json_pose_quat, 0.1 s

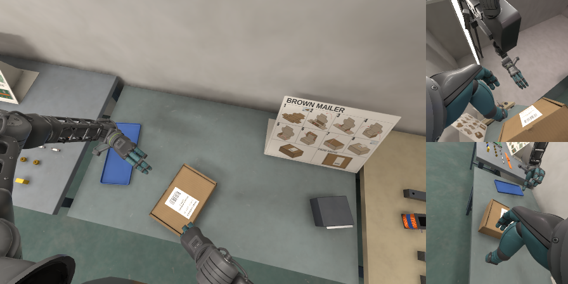R 128 41 963, -5 -17 -98, 31 94 -17, 70, tips 15 4 124, 21 89 125, 4 90 125, -13 90 122. L 272 324 983, -13 -84 -52, 12 51 -85, 60, tips 15 -9 124, 24 -84 125, 6 -84 126, -10 -41 66. Base. Head 26 69. Camera 210 24 1716, 33 16 -93, 44 -90 0
{"right": {"position": [0.128, 0.041, 0.963], "rotation": [0.014, -0.156, -0.984, 0.086], "gripper": 0.070, "thumb": [0.015, 0.004, 0.124], "index": [0.021, 0.089, 0.125], "middle": [0.004, 0.090, 0.125], "ring": [-0.013, 0.090, 0.122]}, "left": {"position": [0.272, 0.324, 0.983], "rotation": [0.028, -0.088, -0.868, 0.489], "gripper": 0.060, "thumb": [0.015, -0.009, 0.124], "index": [0.024, -0.084, 0.125], "middle": [0.006, -0.084, 0.126], "ring": [-0.010, -0.041, 0.066]}, "base": [0.000, 0.000, 0.000], "head": [0.452, 1.199]}

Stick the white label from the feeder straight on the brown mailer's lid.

{"right": {"position": [0.158, 0.059, 0.936], "rotation": [0.014, -0.165, -0.982, 0.086], "ring": [-0.013, 0.090, 0.121]}, "left": {"position": [0.273, 0.324, 0.983], "index": [0.024, -0.085, 0.125], "middle": [0.006, -0.085, 0.126]}}
